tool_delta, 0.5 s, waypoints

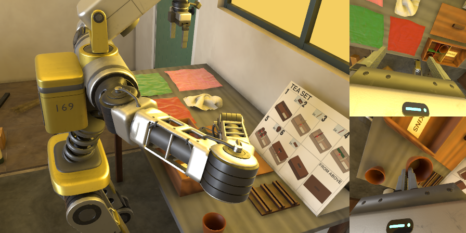R 190 666 738, 7 98 17, 39 -19 90, 5. L 43 451 1295, 0 100 0, 37 0 -93, 110. Base. Camera 803, 4 53 84, 100 -7 0

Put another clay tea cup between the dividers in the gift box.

R606614501500500500500 L500500500 B500500500
